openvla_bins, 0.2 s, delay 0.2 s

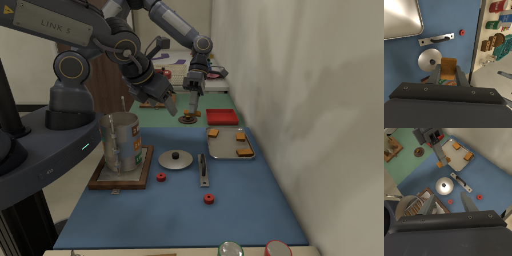R -78 -58 651, 28 49 83, 79 38 -49, 63. L 2 -54 812, -14 98 -13, -13 -15 -98, 36. Base. Camera 502, 1 -89 -45

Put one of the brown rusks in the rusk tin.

129 123 141 138 117 107 146 115 123 115 113 133 132 78 128 128 128
